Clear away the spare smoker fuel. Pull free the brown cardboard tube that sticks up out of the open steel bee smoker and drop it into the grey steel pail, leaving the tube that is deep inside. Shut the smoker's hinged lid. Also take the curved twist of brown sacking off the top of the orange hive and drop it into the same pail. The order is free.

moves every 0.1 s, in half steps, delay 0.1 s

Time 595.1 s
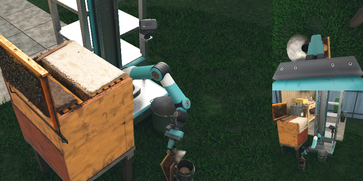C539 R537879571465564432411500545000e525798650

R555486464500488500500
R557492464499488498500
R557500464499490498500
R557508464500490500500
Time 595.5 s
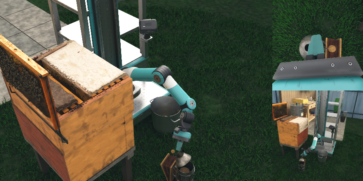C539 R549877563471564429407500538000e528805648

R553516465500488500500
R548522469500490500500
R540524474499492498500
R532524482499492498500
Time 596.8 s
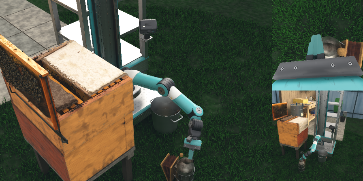C539 R563884554479564426404500528000e533823644

R507508497
R506506498
R504506499
R500500500
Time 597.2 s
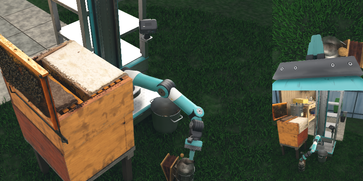C539 R564885554479564426404500528000e533826644

R500498500
hold
hold
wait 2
R502482499
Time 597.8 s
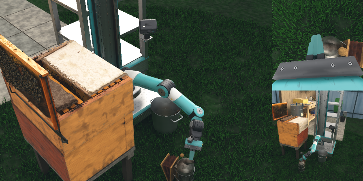C539 R564885554479564427404500528000e533825644

R502466499
R500470500
hold
hold
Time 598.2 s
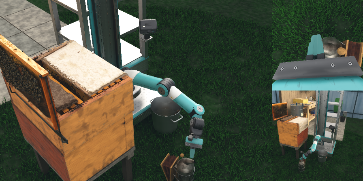C539 R564880554479564426404500528000e533823645

hold
R504480509500500500540
R507460523500500500540
R514450544500500500540
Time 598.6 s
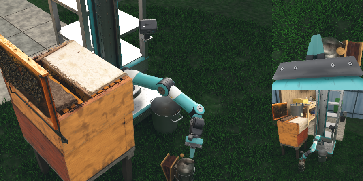C539 R564878555479564426404500528014e533819646

R518454559500502500540
R520460565500500500540
R520466563500500500531
R515476550
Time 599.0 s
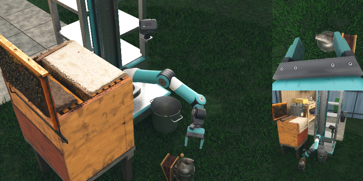C539 R568868567479564426404500528092e534808654

R512480538
R506490521
hold
hold
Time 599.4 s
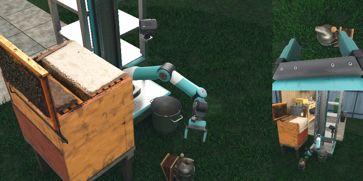C539 R570865574479564426404500528094e534804658

hold
hold
hold
hold
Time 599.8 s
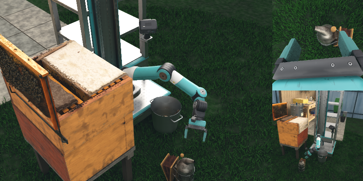C539 R570865574478564426404500528094e535805658

hold
hold
hold
hold
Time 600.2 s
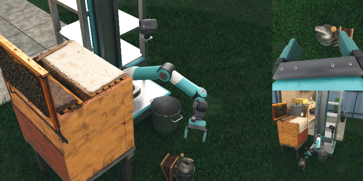C539 R570865574478564426404500528094e535805658

done
